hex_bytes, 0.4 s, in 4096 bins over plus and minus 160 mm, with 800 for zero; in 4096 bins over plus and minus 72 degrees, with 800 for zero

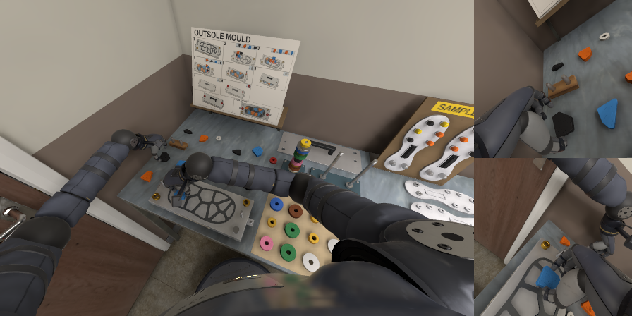R -208 556 276, -1 100 1, -95 -2 31, 21, tips 15 22 124, 15 72 125, 6 44 65, -10 42 58, -22 41 53. L -349 591 493, 0 100 2, -11 2 -99, 41, tips 15 -8 124, 15 -86 126, 6 -44 74, -10 -40 66, -22 -39 60. Base. Head -14 52. Camera 630, 0 79 62, 100 0 0

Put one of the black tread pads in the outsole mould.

8B1809864800800800EF0800800800800800800800800800800800800800800800803803801800800800916800800800800800800800800800800800800800800800800800800800800
